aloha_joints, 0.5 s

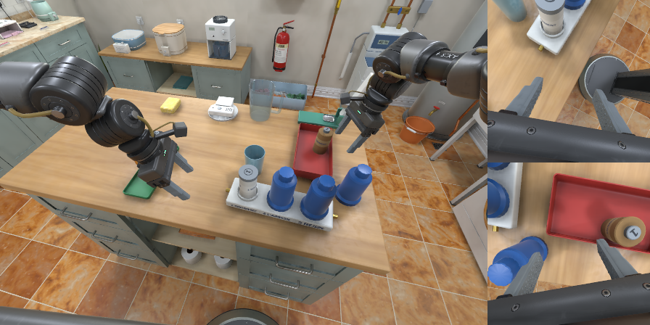R joints 102 20 -129 52 -62 42 25, 668 -281 162, -4 23 -97, 97 22 1, 80. L joints 104 48 -103 131 -57 5 93, 429 180 202, 7 -42 -91, -99 -15 -1, 74. Torso joints 843. Base. Head 5 49. Camera 127 8 636, 66 6 -75, 9 -100 0
[1.816, 0.838, -1.795, 2.282, -0.995, 0.079, 1.616, 0.67, 1.786, 0.347, -2.246, 0.907, -1.079, 0.735, 0.437, 0.73, 0.843, 0.000, 0.000, 0.000, 0.086, 0.853]

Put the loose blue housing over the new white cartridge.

[1.819, 0.851, -1.796, 2.279, -0.997, 0.102, 1.588, 0.67, 1.940, 0.453, -2.260, 1.348, -1.161, 0.518, -0.352, 0.73, 0.843, 0.000, 0.000, 0.000, 0.085, 0.853]
